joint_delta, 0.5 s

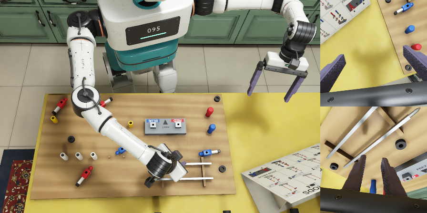R joints 91 13 -99 49 -57 78 102, 570 -25 98, -16 42 -90, -94 -34 1, 34. L joints 100 72 -75 104 -82 94 5, 477 346 265, 30 -17 -94, -48 -88 0, 128. Torso joints 294. Base. Camera 766 -221 1103, -39 18 -90, 32 95 5

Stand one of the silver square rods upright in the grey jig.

R473527488535487281780500 B500500500
